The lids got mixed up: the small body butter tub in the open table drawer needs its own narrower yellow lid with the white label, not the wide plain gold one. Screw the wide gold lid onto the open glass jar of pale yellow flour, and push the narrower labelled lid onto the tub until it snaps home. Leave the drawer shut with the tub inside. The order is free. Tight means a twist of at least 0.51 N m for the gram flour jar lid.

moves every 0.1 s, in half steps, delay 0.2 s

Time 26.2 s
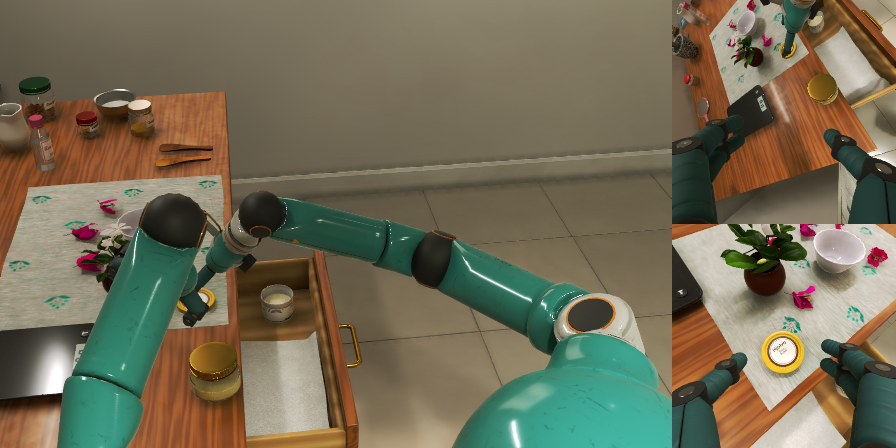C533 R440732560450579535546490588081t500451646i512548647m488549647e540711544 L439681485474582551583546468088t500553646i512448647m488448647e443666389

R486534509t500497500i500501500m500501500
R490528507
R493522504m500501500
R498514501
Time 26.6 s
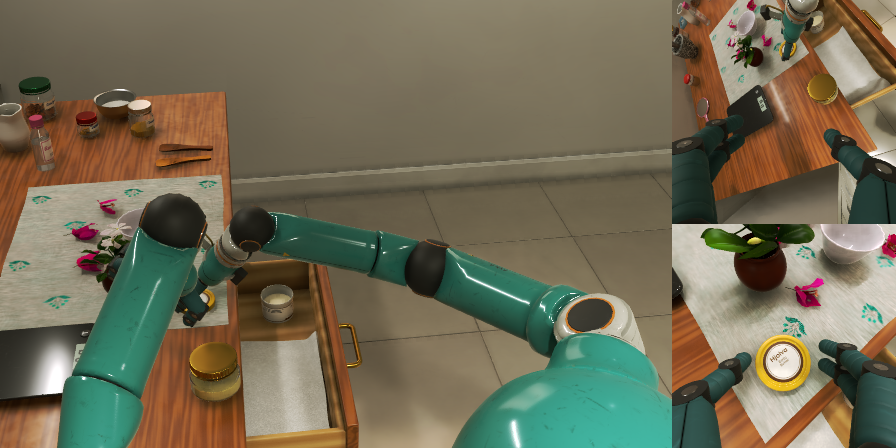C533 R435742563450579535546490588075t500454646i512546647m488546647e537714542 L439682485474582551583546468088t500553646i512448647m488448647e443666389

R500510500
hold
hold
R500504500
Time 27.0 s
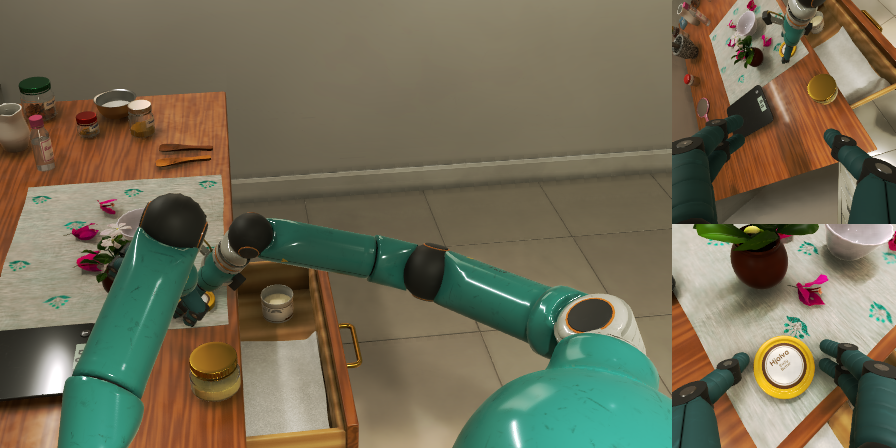C533 R435743563449579535546491588077t500453646i512547647m488547647e537715541 L439681485474582551583546468088t500553646i512448647m488448647e443666389

R500500500t500503500i500496500m500496500
Rt500505500i500495500m500495500
Ri500495500
Rt500504500i500495500m500495500
Rt500502500i500498500m500498500
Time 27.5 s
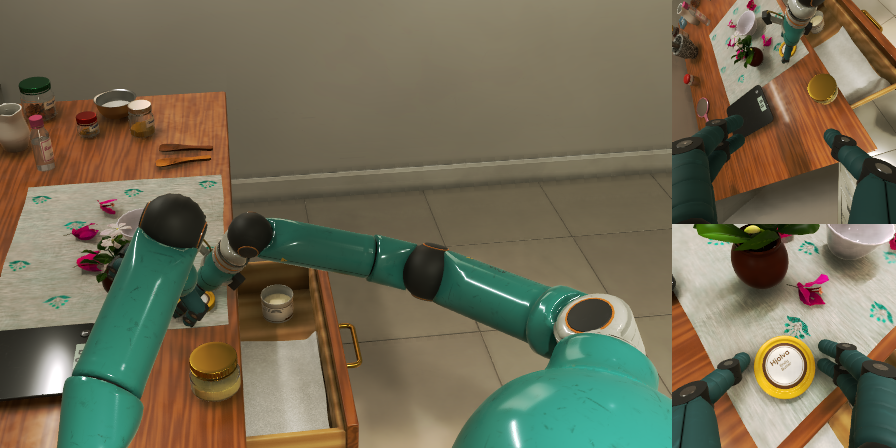C533 R435743563449579535546491588071t500455646i512543647m488543647e537714541 L438682485474582551583546468088t500553646i512448647m488448647e443666389

Rt500506500i500496500m500496500
Rt500507500i500496500m500495500
Rt500508499i500495499m500494499
Rm500492499
Ri500497500m500491499
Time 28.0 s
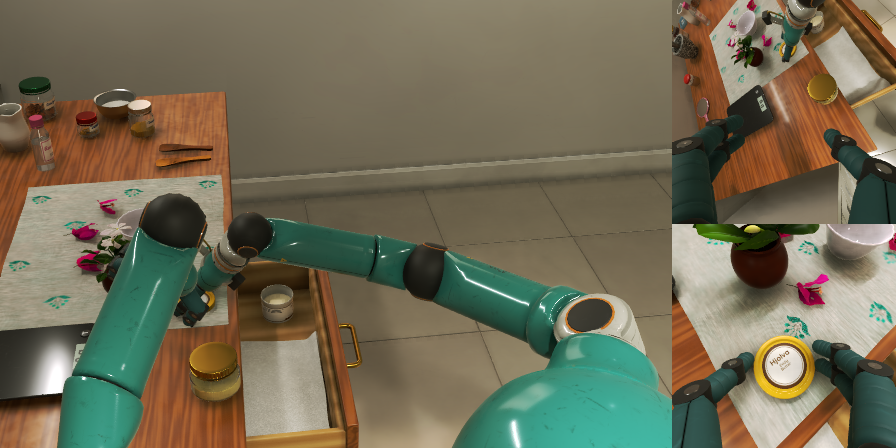C533 R435743563449579535546491588063t500459646i512537646m488542647e537714541 L438681485474582551583546468088t500553646i512448647m488448647e443666389

Rt500504500i500499501m500493500
R502498499t500502500i500501501m500495500
R504484499i500502500
R508468498t500502500i500502500m500496500
R525454492t500501500i500502500e512492513
R548452491t500502500
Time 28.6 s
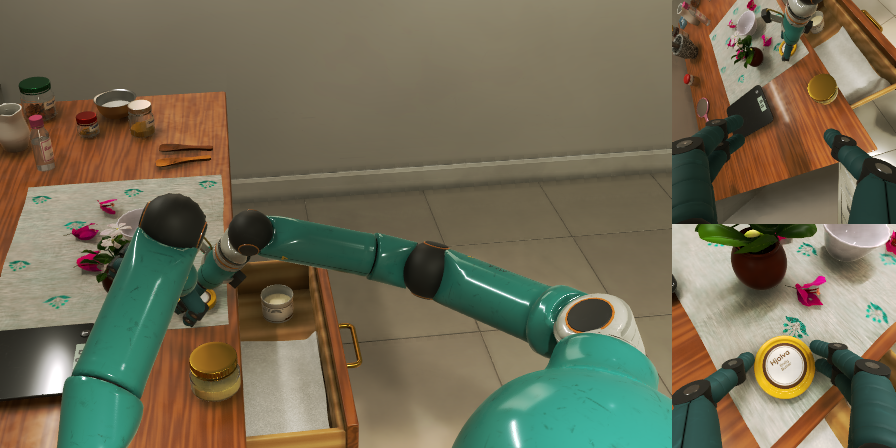C533 R435741563450579535546491588064t500459646i512536647m488542647e537714542 L438682485474582551583546468088t500553646i512448647m488448647e443666389

R573466512t500504500i500499500m500494500
R591484534t500505500m500493500
R596498545t500506500i500498500
R597506549
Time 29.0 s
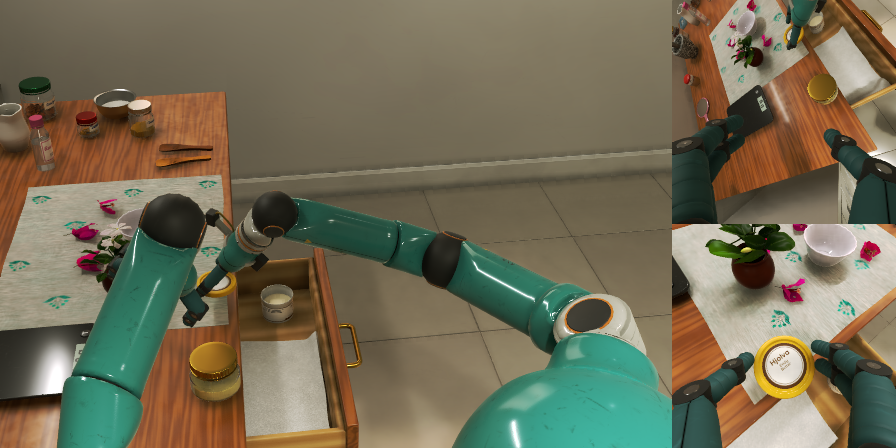C533 R450732565449579535546490588064t500458646i512537647m488542647e549713550 L438682485474582551583546468088t500553646i512448647m488448647e443666389

R595516547t500504500m500494500
R593526548t500502500i500501500m500495500 L500500500
R590534547e595516520
R584538545t500501500i500502500m500496500
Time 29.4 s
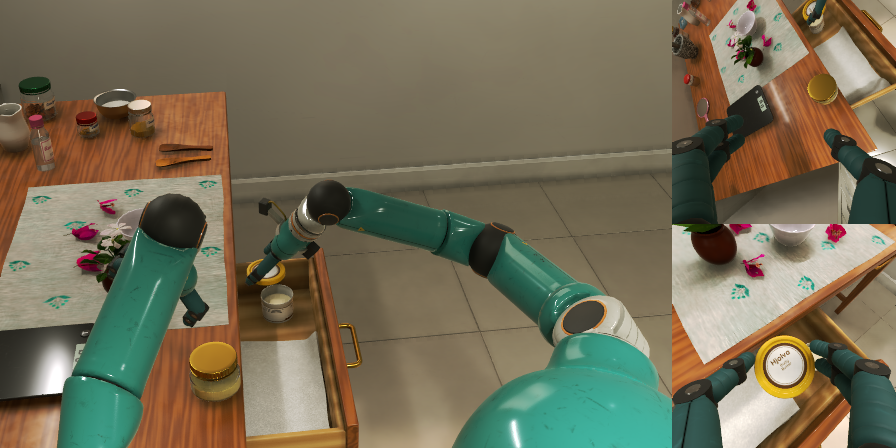C533 R471736575449579535547491588063t500459646i512536647m488542647e571715558 L438682485474582551583546468088t500553646i512448647m488448647e443666389

R555544539
R524542534499502498500t500503499i500500499m500494499
R501534523t500506499i500498500m500493499
R490524514t500507499i500497500m500492499
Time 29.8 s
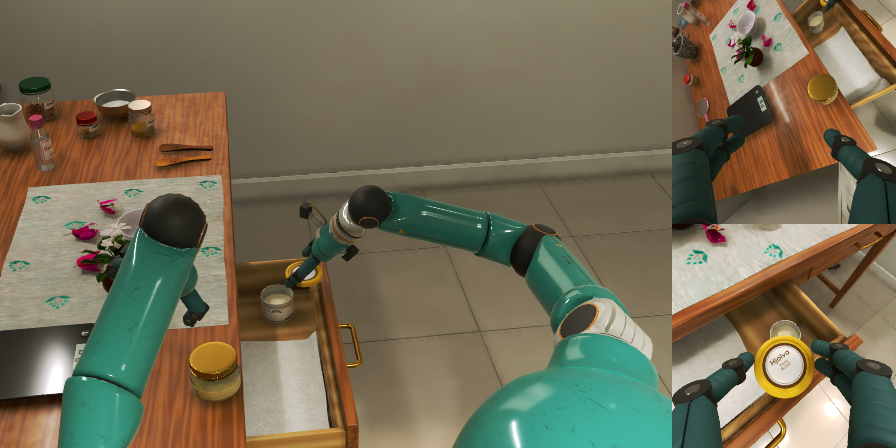C533 R484744584450579535547491588064t500458646i512537646m488542647e585718560 L439681485474582551583546468088t500553646i512448647m488448647e443666389

R491512505t500506499i500498500m500494499
Rt500504500i500501500m500495500
R500500500t500502500
Ri500502500m500496500
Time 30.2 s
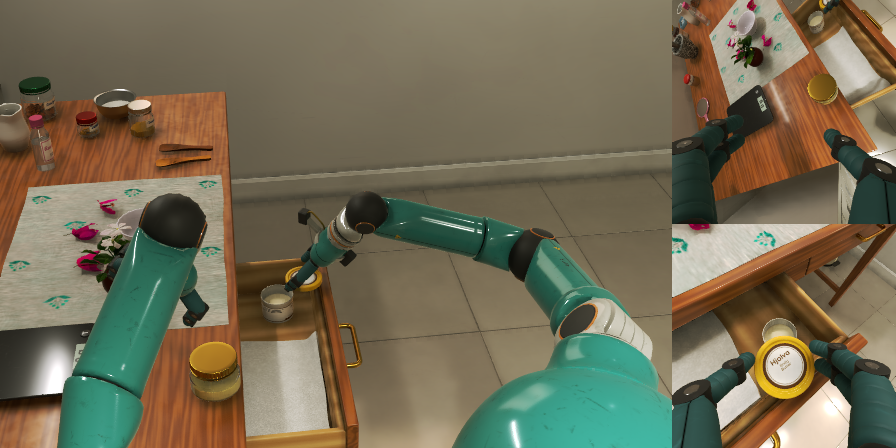C533 R482748586450579535547491588062t500459645i512535646m488542647e584720559 L438682485474582551583546468088t500553646i512448647m488448647e443666389

R496502501t500501500i500502500
R483508507i500502500
R469516516499500498500t500502500i500501500m500495500
R455524523499500496500t500505500i500499500m500494500
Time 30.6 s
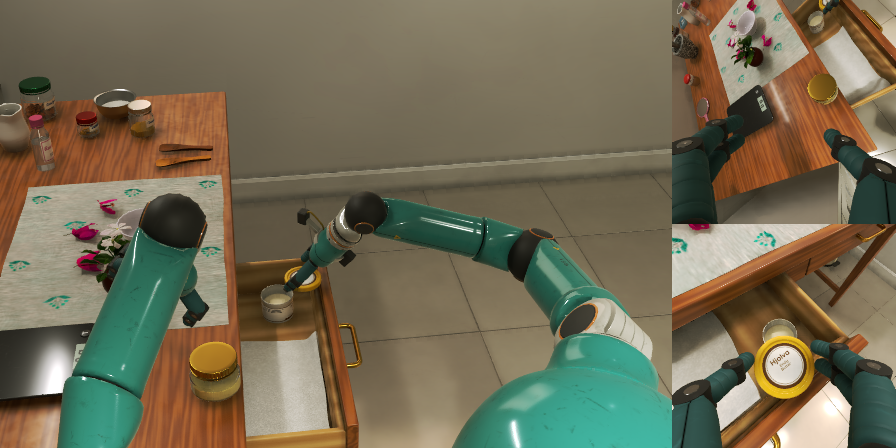C533 R481748586450579535547490588064t500458646i512537646m488542647e583720559 L438681485474582551583546468088t500553646i512448647m488448647e443666389

R447530525499500496500t500506499i500498500m500493499
R454530521499500498500
R468530517499500498500m500494499
R480526510t500503500i500501500m500495500
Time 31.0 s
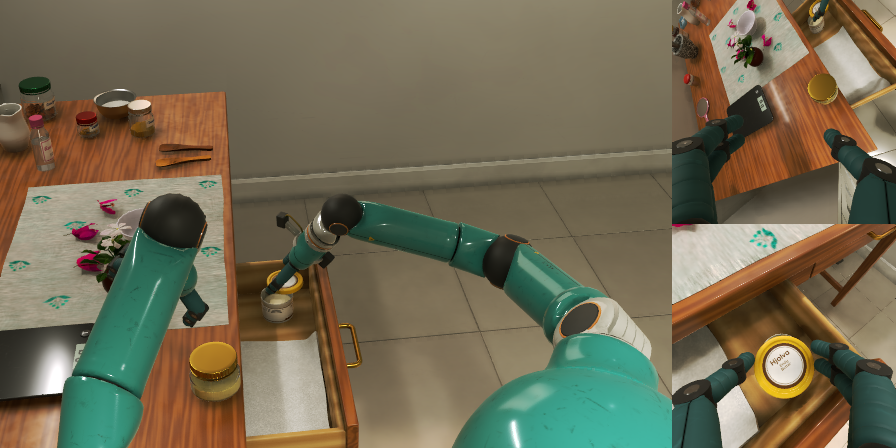C533 R472754591452581534547490588063t500459645i512537646m488541647e573721557 L438682485474582551583546468088t500553646i512448647m488448647e443666389

R491522505t500502500m500496500
R496518501t500501500
R500516500i500502500m500496500
R502514499i500501500
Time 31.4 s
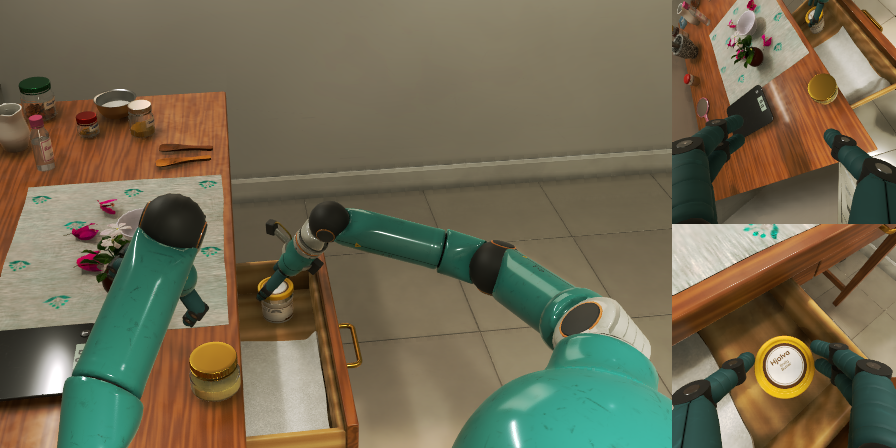C533 R468760593453581534547490588063t500459645i512537646m488542647e567724555 L438682485474582551583546468088t500553646i512448647m488448647e443666389

R500512500t500503500m500495500
Rt500504500i500499500m500494500
R500502500
hold
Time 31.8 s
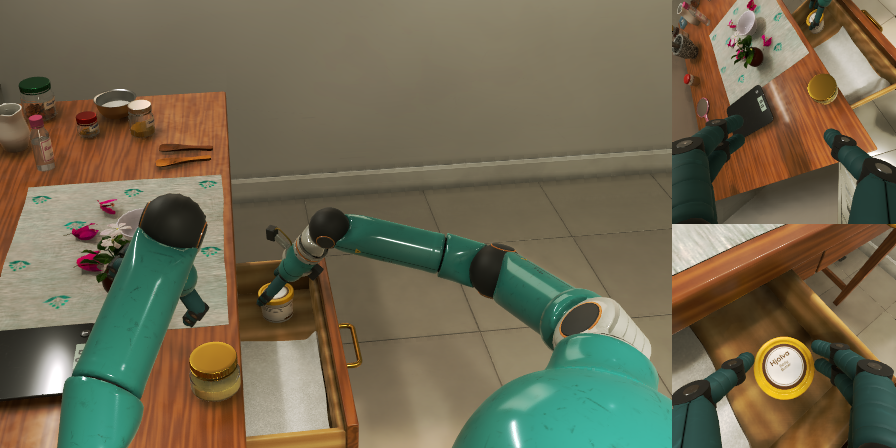C533 R468762593453581534547490588064t500458645i512538646m488542647e567725555 L438682485474582551583546468088t500553646i512448647m488448647e443666389

Rm500495500
R500502500t500503500m500496500
R500506500
R500510500
R500510500
hold
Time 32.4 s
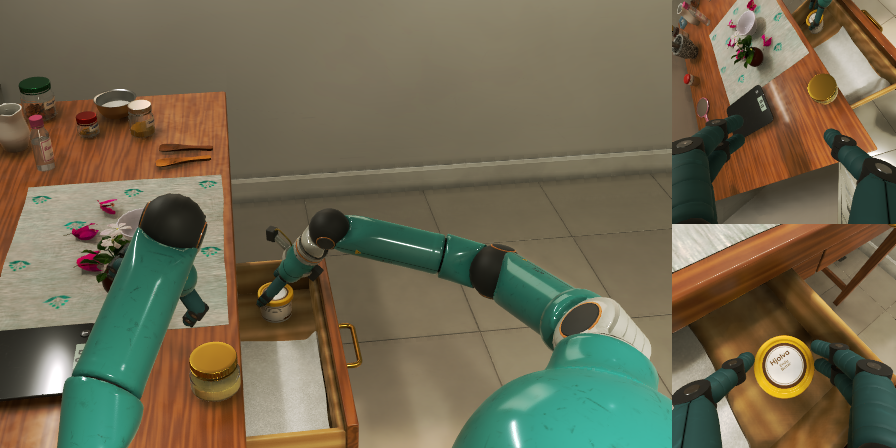C533 R468762593453581534547490588064t500458646i512537646m488542647e568725555 L438682485474582551583546468088t500553646i512448647m488448647e443666389

Rt500506499i500498500m500492499
Rt500514498i500492499m500486498
Rt500522496i500486498m500479497
Rt500525494i500485497m500476496
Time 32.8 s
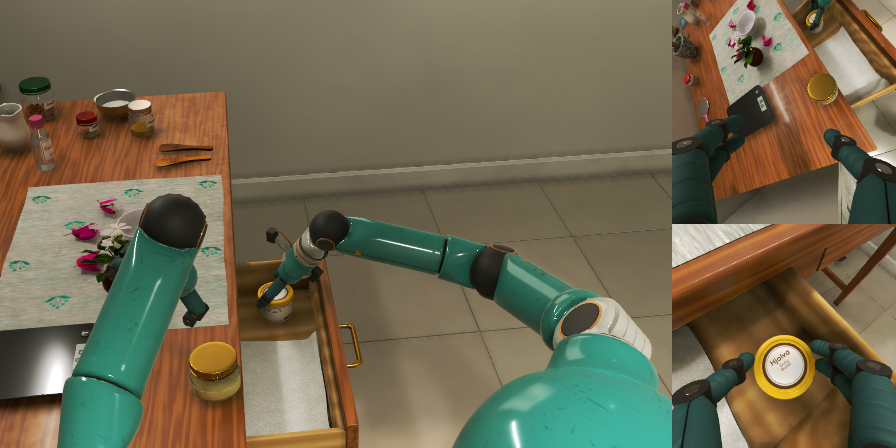C533 R468763593452581534547490588061t500460645i512535646m488542647e568725555 L438682485474582551583546468088t500553646i512448647m488448647e443666389

Rt500525495i500488498m500474496
R503510501t500522496i500495499m500476497
R503516501t500517497i500501500m500478497
R503520501t500512498i500505501m500480498
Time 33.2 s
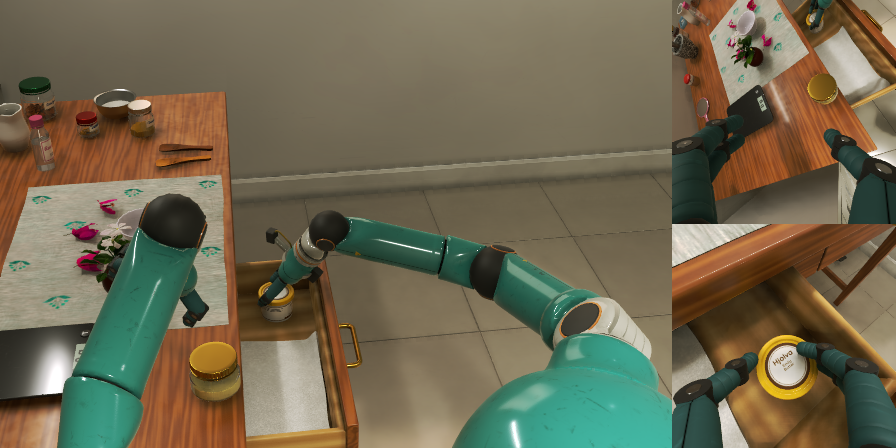C533 R468763593452581534547490588052t500463645i512520644m488544647e568725555 L438682485474582551583546468088t500553646i512448647m488448647e443666389

R501522502t500509499i500507502m500481499
R503522501t500507499i500506502m500482499
Rt500508499m500483499
R503518501i500503501
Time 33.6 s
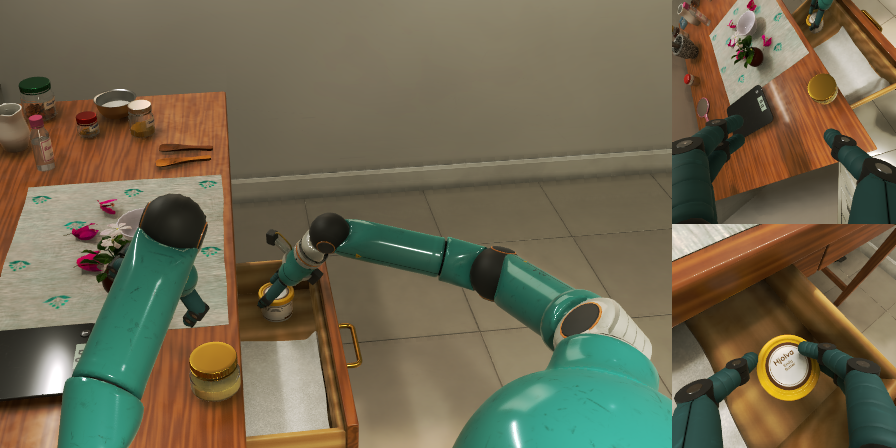C533 R468764593452581534547490588054t500463645i512524645m488545647e568726555 L439681485474582551583546468088t500553646i512448647m488448647e443666389

Rt500509499m500481499
R503516501
R503506501
R503496501
R501490502
R501486502m500480498
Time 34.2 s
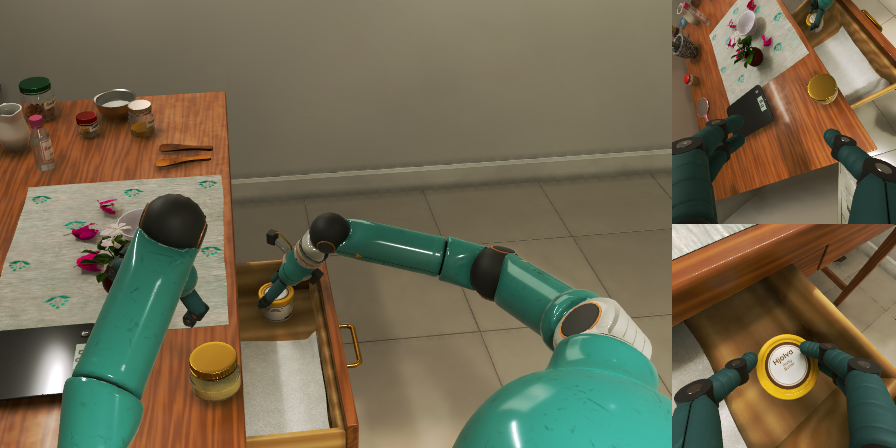C533 R468764593452581534547490588055t500463645i512526645m488544647e568726555 L438682485474582551583546468088t500553646i512448647m488448647e443666389

R500488500t500512498
Rm500479498
R500498500t500513498i500499500
hold
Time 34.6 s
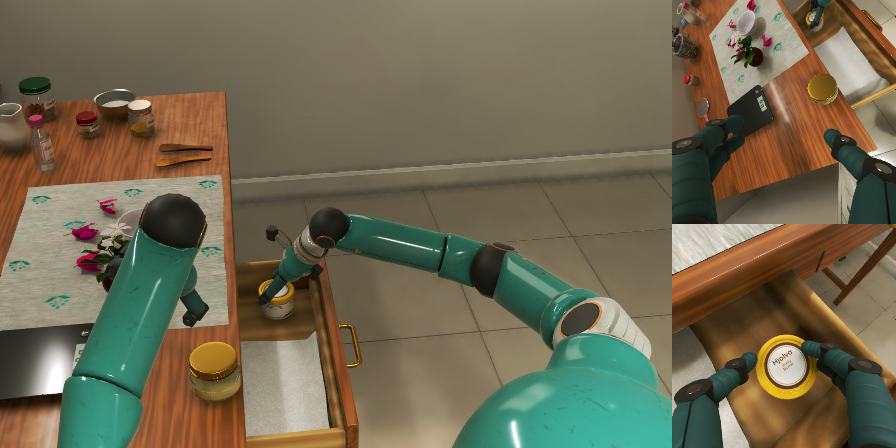C533 R468762593453581534547490588056t500462645i512526645m488544647e568724555 L438681485474582551583546468088t500553646i512448647m488448647e443666389

Rm500480497
Rm500481498
R500504500
R500512500
R499514498t500506499m500491499
Rt500499500m500499500
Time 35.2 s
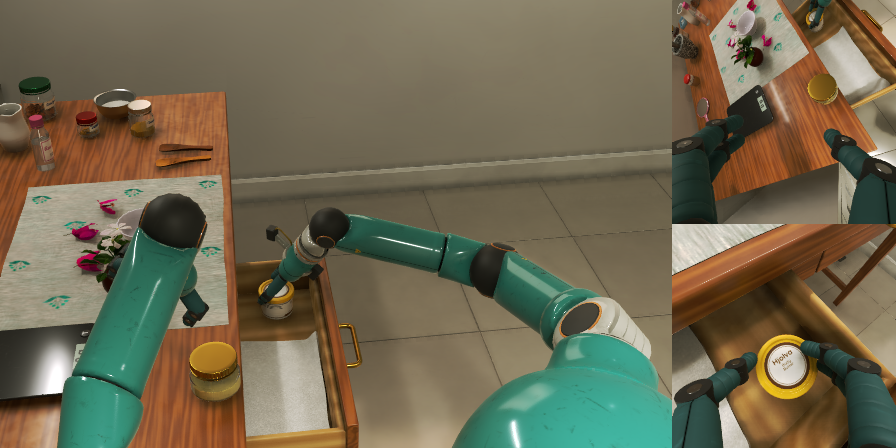C533 R468762593453581534547490588055t500462645i512526645m488544647e568724555 L438682485474582551583546468088t500553646i512448647m488448647e443666389

Rt500498500i500502500m500501500
Rt500497500i500503500m500502500
Rt500497500i500505500m500503500
Rt500493500i500513501m500508500
Ri500517501m500507500
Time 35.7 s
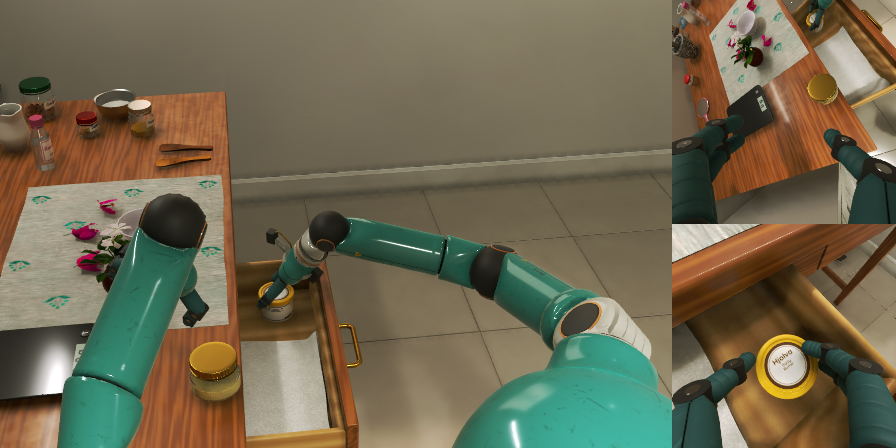C533 R468764593453581534547490588061t500459645i512528645m488547647e568725555 L438682485474582551583546468088t500553646i512448647m488448647e443666389

Ri500514501m500503500
Rt500498500i500508500m500498500
Ri500504500m500495500
Rm500495500
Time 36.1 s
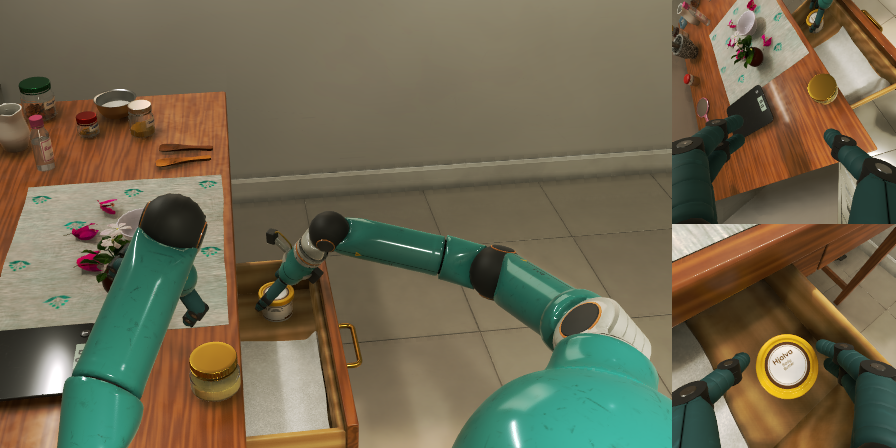C533 R468764593453581534547490588078t500453646i512545647m488551647e568725555 L438682485474582551583546468088t500553646i512448647m488448647e443666389

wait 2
R500478500
R500454500t500503500i500496500m500497500
R503432501t500511500i500488500m500489500
R508428499501498502500i500488500m500489500
